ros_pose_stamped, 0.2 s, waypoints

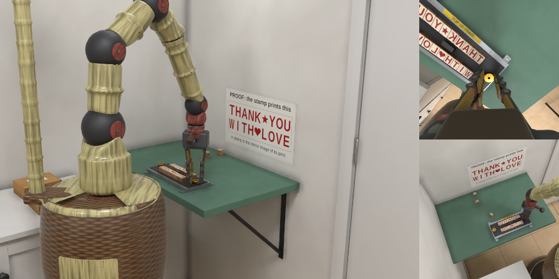R 399 -239 41, 0 1 -100, -11 -99 -1, 24. Camera -1448 -416 723, 96 7 -28, 7 -100 1
pose: {position: {x: 0.3993, y: -0.2391, z: 0.0412}, orientation: {x: -0.998, y: 0.055, z: 0.000, w: 0.003}}
gripper: {position: 0.0240}

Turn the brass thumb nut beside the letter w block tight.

pose: {position: {x: 0.3988, y: -0.2383, z: 0.0415}, orientation: {x: -0.946, y: 0.323, z: 0.003, w: 0.003}}
gripper: {position: 0.0101}
